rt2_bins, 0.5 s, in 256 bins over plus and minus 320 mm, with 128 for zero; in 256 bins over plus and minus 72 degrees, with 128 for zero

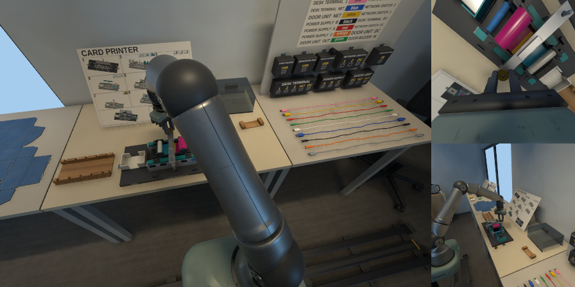R 578 219 109, 0 0 -100, -73 68 0, 23. Base. Head -11 50. Camera 8 135 672, 62 -13 -77, -20 -98 0

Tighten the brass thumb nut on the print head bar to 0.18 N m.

0 128 128 128 128 128 128 167 128 128 128 128 128
